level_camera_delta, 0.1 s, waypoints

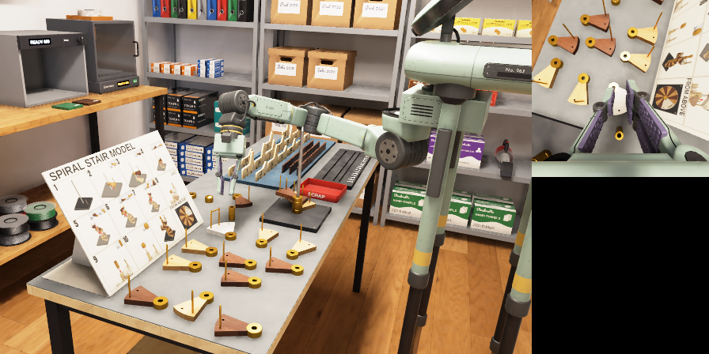R -90 467 1191, -4 87 -49, -100 1 10, 18. Base. Camera 604, 1 34 94, 100 -4 0

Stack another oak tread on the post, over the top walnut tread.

R447523449500501501500 B500500500
